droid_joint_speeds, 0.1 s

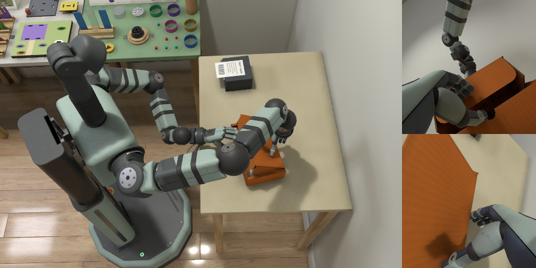R joints 116 31 52 70 65 -28 -86, 551 -277 885, -38 -29 -88, 72 51 -47, 81, tips 13 -11 103, 18 84 105, 3 90 106, -11 90 102. L joints 55 2 70 101 -68 36 -139, 435 -200 899, 60 -65 -47, -49 16 -85, 40, tips 13 -13 105, 17 -65 105, 3 -66 106, -11 -65 102. Torso joints 656. Base. Camera 66 -699 2155, 20 42 -88, 85 -52 -5

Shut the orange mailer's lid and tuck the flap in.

[0.04, 0.45, 0.19, 0.55, -0.23, 0.43, 0.32, 0.00, 0.000, 0.000, 0.000, 0.000, 0.000, 0.000, 0.000, 0.000, 0.000, 0.000, 0.000, 0.000, 0.05, 0.02, 0.16, 0.27, 0.26, 0.69, 0.06, 0.51, 0.000, 0.000, 0.000, 0.000, 0.000, 0.000, 0.000, 0.000, 0.000, 0.000, 0.000, 0.000, 0.000, 0.000, 0.000, 0.00]
